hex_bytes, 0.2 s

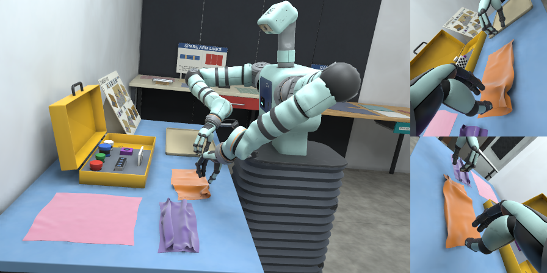R 32 414 1223, -11 98 -17, -55 -20 -81, 22, tips 13 21 104, 18 56 106, 3 56 105. L 49 415 993, -14 98 15, 67 20 -72, 23, tips 13 -22 105, 18 -57 105, 4 -57 105. Base. Camera 488, 3 28 96, 99 -11 0

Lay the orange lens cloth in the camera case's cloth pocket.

800800800800800800B7F800800800800800800800800800800800800800800800B82800800800800800800800800800800800800
